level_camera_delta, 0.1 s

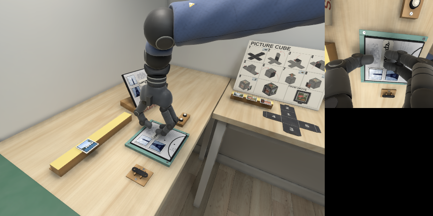R -2 390 487, 1 100 -1, 90 -1 -44, 23, tips 0 -23 159, 15 23 160, -15 22 161. Base. Camera 415, 4 52 85, 100 -7 0

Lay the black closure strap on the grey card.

R501484484504484501493t500503500i500495500m500495500 B500500500
